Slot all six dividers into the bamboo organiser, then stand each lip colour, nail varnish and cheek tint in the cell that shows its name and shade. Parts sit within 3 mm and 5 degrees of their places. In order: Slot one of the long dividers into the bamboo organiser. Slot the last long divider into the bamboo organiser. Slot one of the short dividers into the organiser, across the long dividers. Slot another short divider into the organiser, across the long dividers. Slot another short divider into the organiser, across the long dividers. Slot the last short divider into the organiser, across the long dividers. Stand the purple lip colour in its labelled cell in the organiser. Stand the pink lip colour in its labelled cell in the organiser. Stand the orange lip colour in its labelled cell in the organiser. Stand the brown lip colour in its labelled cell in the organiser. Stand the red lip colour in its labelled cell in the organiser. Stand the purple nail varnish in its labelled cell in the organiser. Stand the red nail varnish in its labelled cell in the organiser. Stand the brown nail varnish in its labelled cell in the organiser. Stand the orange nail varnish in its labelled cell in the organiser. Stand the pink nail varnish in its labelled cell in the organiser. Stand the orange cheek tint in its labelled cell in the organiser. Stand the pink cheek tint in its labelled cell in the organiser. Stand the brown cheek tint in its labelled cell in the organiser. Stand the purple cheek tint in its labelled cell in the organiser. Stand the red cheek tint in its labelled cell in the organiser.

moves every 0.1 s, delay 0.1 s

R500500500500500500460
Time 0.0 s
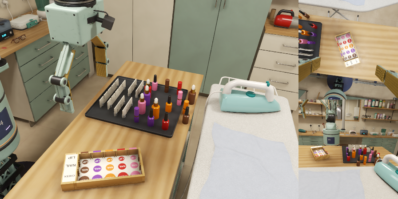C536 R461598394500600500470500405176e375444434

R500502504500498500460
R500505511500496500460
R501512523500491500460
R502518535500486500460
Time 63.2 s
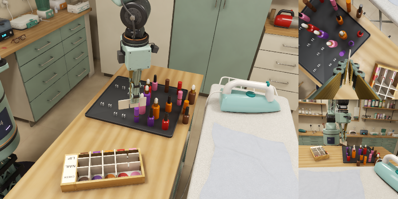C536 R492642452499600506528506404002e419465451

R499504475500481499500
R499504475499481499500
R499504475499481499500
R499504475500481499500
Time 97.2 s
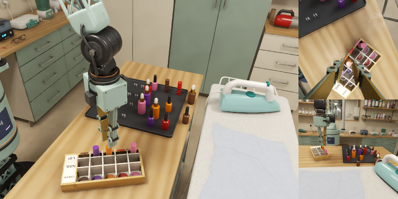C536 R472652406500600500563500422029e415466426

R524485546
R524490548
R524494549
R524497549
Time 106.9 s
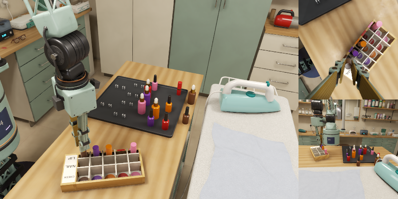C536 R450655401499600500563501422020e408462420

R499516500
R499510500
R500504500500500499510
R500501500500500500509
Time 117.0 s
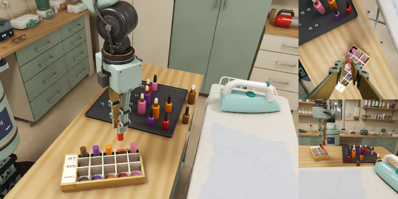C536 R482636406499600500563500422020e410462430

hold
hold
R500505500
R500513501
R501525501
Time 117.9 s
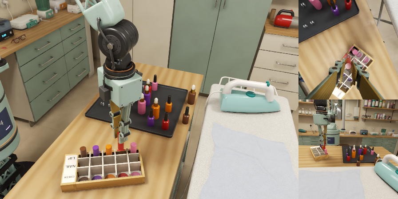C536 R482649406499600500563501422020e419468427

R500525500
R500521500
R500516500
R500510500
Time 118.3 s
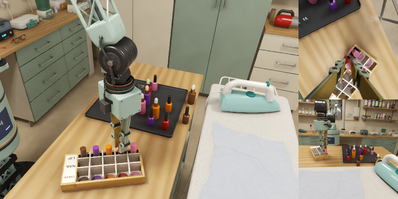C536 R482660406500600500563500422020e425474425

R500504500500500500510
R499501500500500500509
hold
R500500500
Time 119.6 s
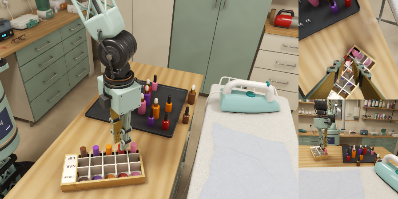C536 R483655406500600500563500422030e421470426

R521479539500489501500
R523488544500487501500
R524496546501485500500
R524499546501484500500
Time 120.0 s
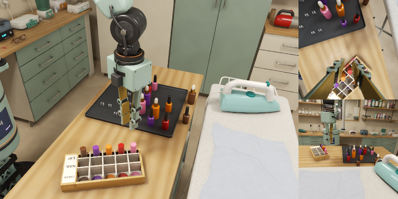C536 R490643421500600499575500434030e419466437

R523500546501484500500
R524501546501485500500
R524501545502487499500
R522502542502489499500
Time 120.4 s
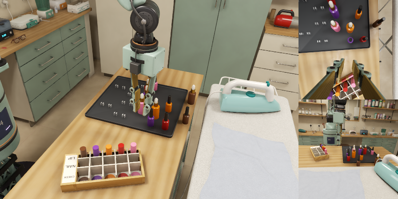C536 R501643441499600499588500452030e424469449

R518503535502492499500
R514505527501496499500
R509506516501498499500
R504507507
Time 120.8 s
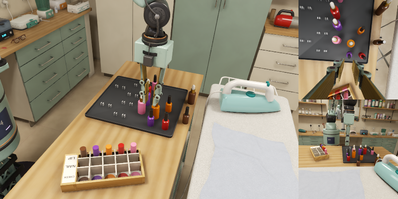C536 R509644456499600499593501463030e429473457

R501506501502500499500
hold
hold
hold
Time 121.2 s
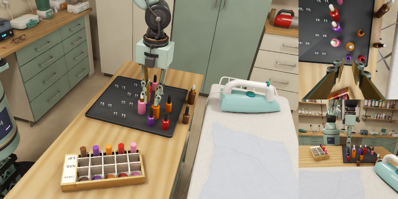C536 R510646457500600500593500464030e430474458

R500504500
R501509500
R501519500
R500526500
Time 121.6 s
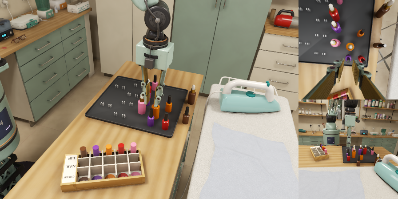C536 R510647457500600500593500464030e431475458

R500528500
R500525500
R499518500
R500513500
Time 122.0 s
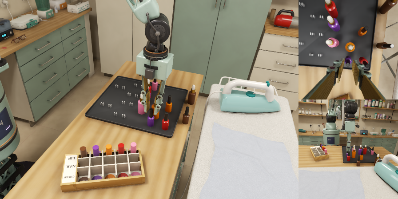C536 R510657457499600500593501464030e438481457

R500507500
R500503500
R500501500
hold
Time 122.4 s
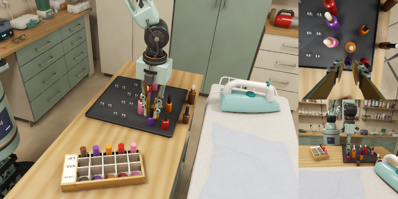C536 R510662457500600500593500464030e440483458

R500500500500500500480
hold
hold
hold
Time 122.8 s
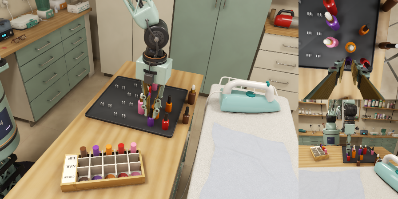C536 R510662457500600500593500464017e440483457

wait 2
R501500500500500500494
hold
R500500500
hold
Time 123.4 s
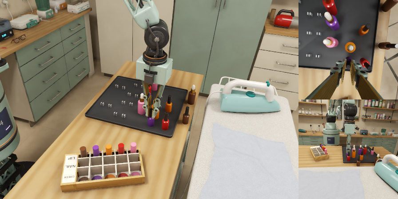C536 R510662457500600500593500464015e440483457

hold
R500492500
R500483500
R497471497
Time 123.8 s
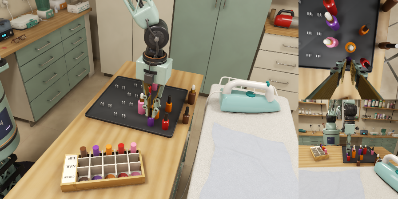C536 R510662457500600500593500464015e439482457

R493464491500499500500
R482467477500496501500
R473475463500493501500
R468483455500491501500
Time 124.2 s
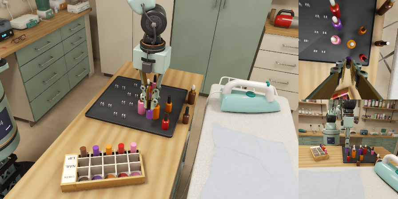C536 R506648453501600500594499466015e430473455

R467483455500490501500
R467484456499489502500
R467485455498488502500
R467485455498487502500
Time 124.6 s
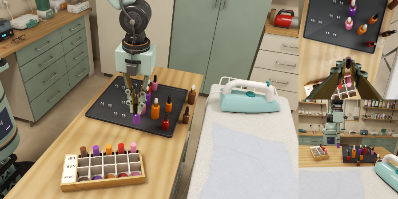C536 R493641435501600501598499480015e418465444

R467485455499487502500
R468485455499487502500
R467486455499488501500
R467488455498489501500
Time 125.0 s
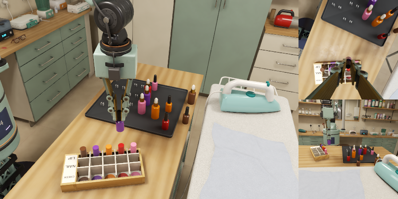C536 R480635418501600502600499497015e406458435

R467492456498491502500
R472498462498493502500
R478504470498495502500
R487508482
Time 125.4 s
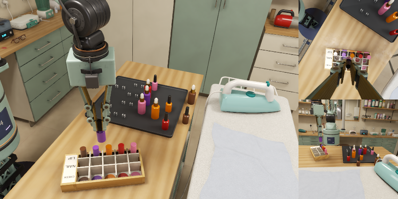C536 R465631398501600502599499513015e396454426

R495510492
R500507499
hold
hold
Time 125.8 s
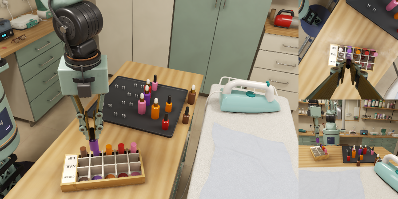C536 R462634394500600500599500515015e397455424

hold
R500506499
R500513499
R501525500
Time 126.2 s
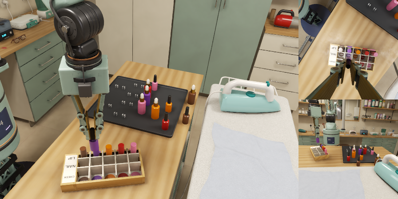C536 R462634394500600500599500515015e398456424

R501533500
R500536500
R499532500
R499528500
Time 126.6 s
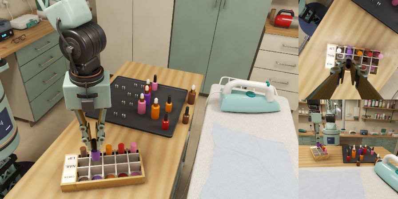C536 R462647394499600500599501515015e407462419

R500525500
R501521500
R500516500
R500510500
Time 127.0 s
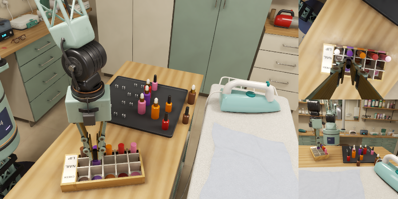C536 R462658394499600500599501515015e415468416

R499504500500499500510
R500501501500499500508
R500501500
hold
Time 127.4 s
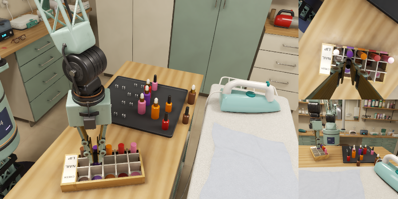C536 R462661394499600500599501516016e416470415

hold
hold
R500493500
R500485500
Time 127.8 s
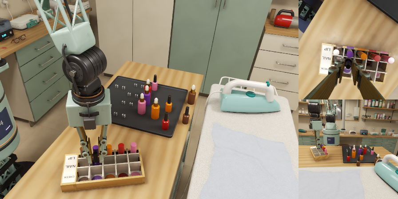C536 R462661394499600500599501516023e416470415

R500472501
R502462502500500500504
R506455506
R513454512
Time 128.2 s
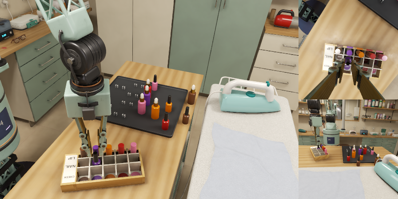C536 R462650394500600500599500516024e409464419

R523462521
R530472529
R537484534
R539491536
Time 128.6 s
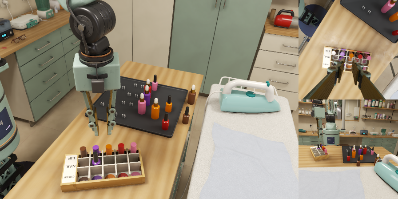C536 R471634402500600499599500516027e402457428

R540498537
R540503537
R539506537
R539507538
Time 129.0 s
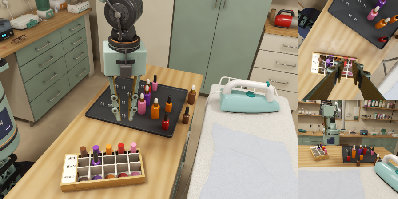C536 R485632415499600499599502516027e411461437

R539508538
R539508537
R540509537
R539511537
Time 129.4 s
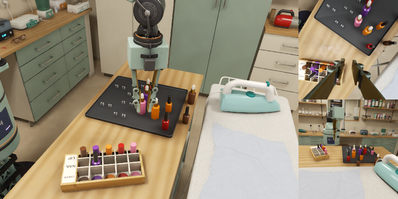C536 R501634430498600499599502516027e421467445

R538512536
R535514533
R529516527
R522518520
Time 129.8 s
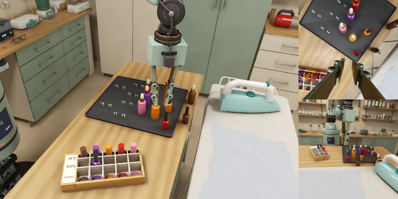C536 R518638445498600499599502516027e433476452

R512516511
R505512505
R500507501501501498500
hold
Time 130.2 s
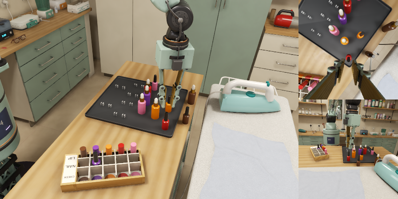C536 R525645452498600499599502516027e439482455

hold
hold
R501504500
R501509500500499500500
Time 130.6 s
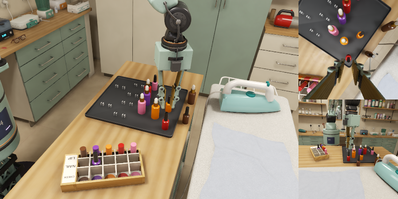C536 R525646452500600500599500515027e438481455

R501518500
R500525500
R500529500
R500526500
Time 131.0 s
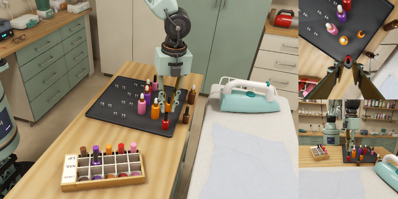C536 R526653452499600500599501516027e442485455

R499519500
R500514500
R500507500
R500503500
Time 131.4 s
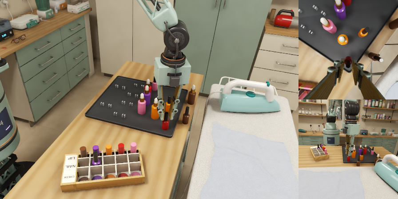C536 R526662452499600500599501516027e446490455

hold
R500500500500500500482
R500500500
hold
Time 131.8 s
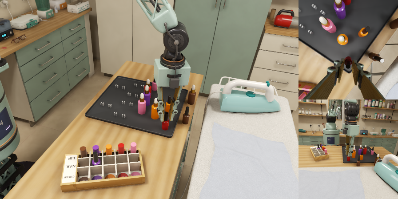C536 R526662452500600500599500516027e447490455

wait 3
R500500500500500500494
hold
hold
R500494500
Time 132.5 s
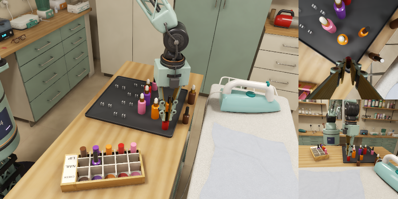C536 R526662452500600500599500516015e447490455

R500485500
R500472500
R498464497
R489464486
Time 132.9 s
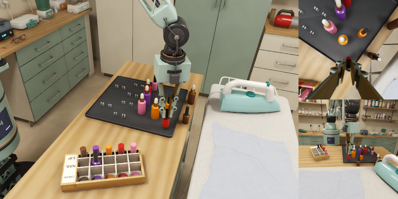C536 R526656452500600500599500516016e443487455

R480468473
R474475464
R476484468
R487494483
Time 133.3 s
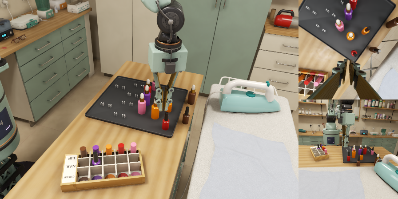C536 R518643443501600500599499516008e433476450

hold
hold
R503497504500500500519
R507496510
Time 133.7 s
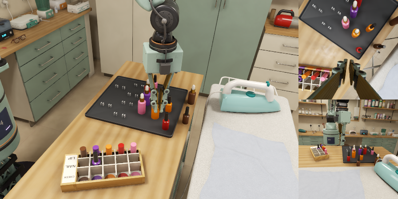C536 R515641439500600500599500516008e430474447

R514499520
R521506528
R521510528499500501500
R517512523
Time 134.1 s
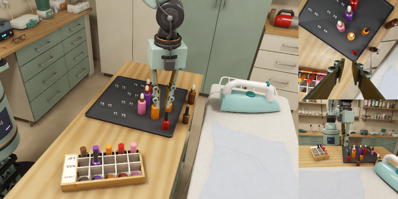C536 R519640444500600501599499516027e433477451

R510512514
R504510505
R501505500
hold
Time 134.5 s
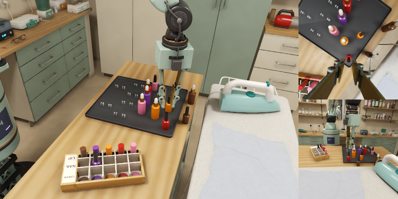C536 R525645453499600499599501516027e439482455

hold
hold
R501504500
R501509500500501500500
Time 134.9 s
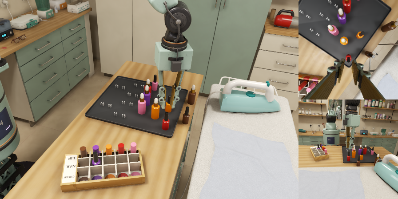C536 R525646452500600500599500516027e439482455

R501519500
R500526501
R500529501
R500525500
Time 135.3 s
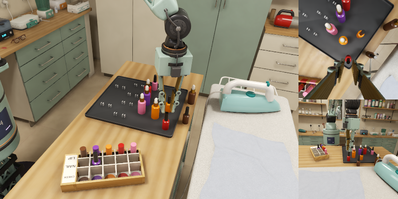C536 R526653452499600500599501515027e442485455

R499518500
R499513500
R500507500
R500503500
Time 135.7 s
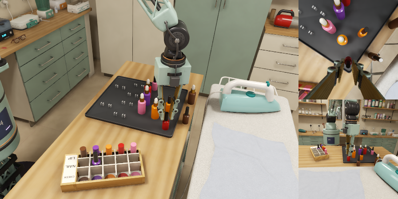C536 R526662453499600500599501515027e446490455

R500501500
R500501500500500500483
hold
hold
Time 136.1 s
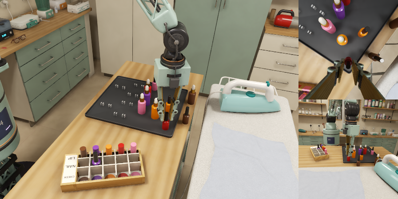C536 R526662453500600500599500515027e447490455

hold
hold
hold
R500499500500500500494
hold
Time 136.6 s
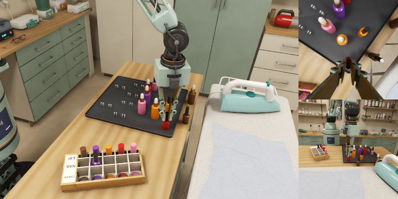C536 R526663453500600500599500515015e447490455

hold
hold
R500494500
R500486500
R499473500
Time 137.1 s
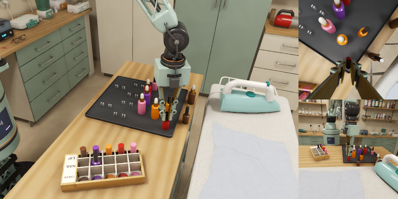C536 R526662453500600500599500515015e446490455

R498464497
R489462486
R480468473
R473476464
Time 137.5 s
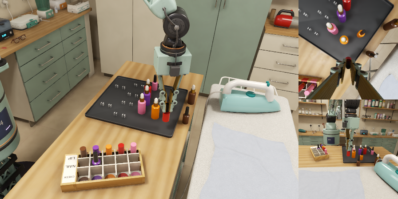C536 R524648450500600499599500515015e439482454

R471481460
R471484459
R470486459
R469487459
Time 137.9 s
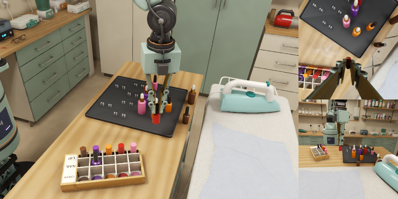C536 R512639434501600501599499515015e427472445

R469488459
R469488458
R470488458
R470489459
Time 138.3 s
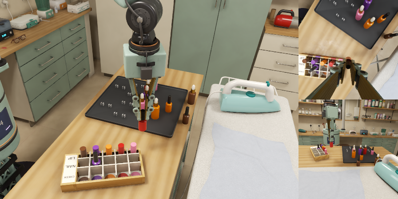C536 R499634417501600501599499515015e417465436

R472490462
R476494467
R481496474
R489502484
